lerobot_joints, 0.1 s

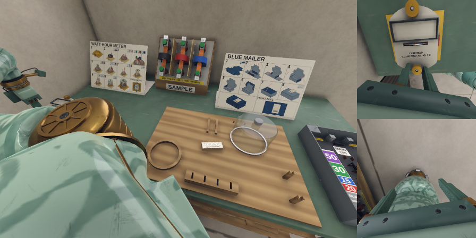R joints 28 23 -115 50 -161 26 -58, 167 -253 440, -1 0 -100, -63 -78 0, 110. L joints 106 145 -83 65 119 -120 -13, -154 735 1000, -1 1 -100, 44 -90 -1, 30. Torso joints 328. Base. Head 58 44. Camera 112 70 1369, 38 61 -69, 85 -52 0
{"right_j1.pos": 27.8, "right_j2.pos": 23.0, "right_j3.pos": -115.5, "right_j4.pos": 49.8, "right_j5.pos": -160.7, "right_j6.pos": 25.8, "right_j7.pos": -58.0, "right_grip.pos": 100, "left_j1.pos": 105.9, "left_j2.pos": 144.6, "left_j3.pos": -83.1, "left_j4.pos": 64.9, "left_j5.pos": 118.9, "left_j6.pos": -120.3, "left_j7.pos": -13.5, "left_grip.pos": 27, "t1.pos": 328.4, "forward.pos": 0.0, "left.pos": 0.0, "turn_left.pos": 0.0, "pan.pos": 58.4, "tilt.pos": 44.0}

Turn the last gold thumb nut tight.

{"right_j1.pos": 27.8, "right_j2.pos": 23.1, "right_j3.pos": -115.5, "right_j4.pos": 49.9, "right_j5.pos": -160.9, "right_j6.pos": 25.9, "right_j7.pos": -57.9, "right_grip.pos": 100, "left_j1.pos": 101.1, "left_j2.pos": 144.5, "left_j3.pos": -86.8, "left_j4.pos": 63.9, "left_j5.pos": 122.5, "left_j6.pos": -114.6, "left_j7.pos": 13.0, "left_grip.pos": 27, "t1.pos": 328.3, "forward.pos": 0.0, "left.pos": 0.0, "turn_left.pos": 0.0, "pan.pos": 58.4, "tilt.pos": 44.0}
